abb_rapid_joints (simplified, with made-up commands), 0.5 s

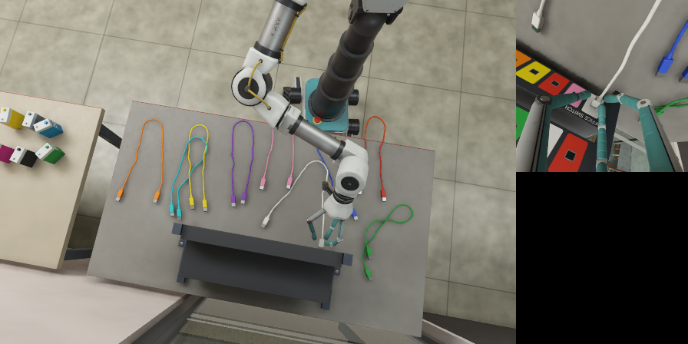R joints 49 29 -78 92 19 -74 -14, 700 -118 85, 58 -10 -81, 13 99 -3, 23, tips 0 -31 199, 10 6 200, -9 5 200. Torso joints 543. Base. Camera 713 -331 1218, -20 -1 -98, -3 100 0
MoveAbsJ [49.2,29.0,-77.9,92.3,18.8,-73.5,-13.6], v10, fine, tool0;
g_MoveTo 22.7;
Set_thumb [0.0,-31.3,199.4];
Set_index [9.7,5.7,199.7];
Set_middle [-9.3,5.3,199.6];
Set_torso [542.9];
Set_base [0.0,0.0,0.0];

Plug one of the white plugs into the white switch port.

MoveAbsJ [49.2,29.3,-78.9,93.5,18.3,-74.5,-12.1], v20, fine, tool0;
g_MoveTo 22.9;
Set_thumb [0.0,-31.5,199.4];
Set_index [9.8,5.8,199.6];
Set_middle [-9.4,5.2,199.6];
Set_base [0.0,0.2,0.0];
